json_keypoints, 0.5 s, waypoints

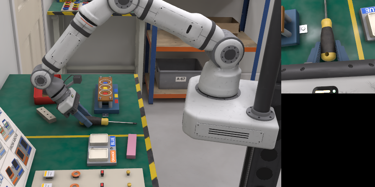R 500 179 17, -64 -15 -75, -23 97 0, 33. Base. Camera 135 1241 691, 15 -88 -45, -98 -19 4
{"arm": {"points": [577.0, 196.5, 107.1, 505.9, 152.5, 17.0, 493.7, 204.5, 17.1]}, "base": [0.0, 0.0, 0.000]}

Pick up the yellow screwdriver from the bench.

{"arm": {"points": [574.9, 196.2, 132.4, 501.9, 167.7, 40.9, 497.1, 187.5, 40.8]}}
